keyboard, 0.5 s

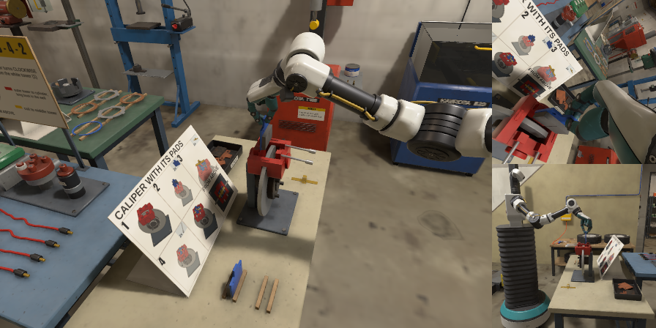R 35 382 708, 9 96 28, -95 0 32, 0, tips 15 38 124, 24 53 125, 7 53 125, -10 43 56, -22 42 51. Base. Camera 1490, -2 60 80, 100 4 0

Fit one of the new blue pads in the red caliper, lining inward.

> f12 x1
